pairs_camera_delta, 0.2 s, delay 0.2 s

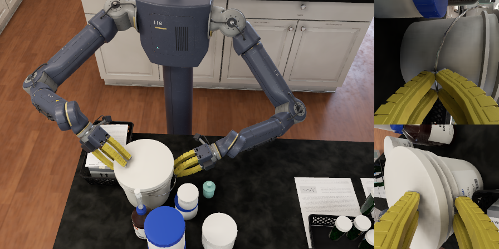R -225 133 1219, 65 68 34, -63 25 73, 49. L -49 170 1308, -91 42 1, -23 -48 -85, 0. Camera 1188, 0 -64 -77

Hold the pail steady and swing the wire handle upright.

R: position x=+1 y=+3 z=+4 rotation rx=+0.9 ry=-0.6 rz=+0.6 grip=-6 | L: position x=+14 y=-29 z=-29 rotation rx=-2.8 ry=+0.6 rz=-2.0
